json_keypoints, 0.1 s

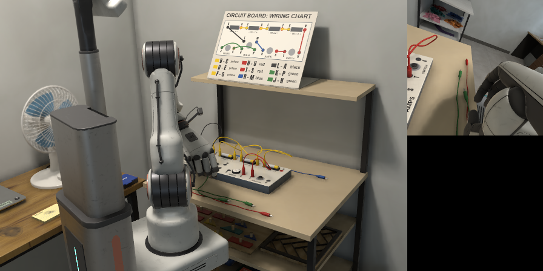R 354 209 828, 16 -7 -98, -12 -99 5, 8, tips 24 46 155, 25 88 157, 9 62 105, -14 57 94, -31 55 85. Camera -537 -967 1519, 56 75 -34, 79 -61 -5
{"arm": {"points": [334.6, 216.9, 946.7, 355.5, 222.8, 827.8, 352.2, 194.8, 829.2], "thumb": [24.4, 45.6, 154.5], "index": [25.1, 88.1, 156.6], "middle": [9.2, 62.1, 104.8], "ring": [-14.1, 57.4, 93.9], "little": [-30.5, 55.5, 84.5]}}

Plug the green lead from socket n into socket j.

{"arm": {"points": [331.8, 211.2, 937.3, 353.6, 215.6, 818.5, 344.7, 189.0, 819.2], "thumb": [24.4, 45.7, 154.5], "index": [24.9, 88.1, 156.1], "middle": [9.2, 62.2, 105.0], "ring": [-14.0, 57.2, 93.6], "little": [-30.2, 55.5, 84.6]}}
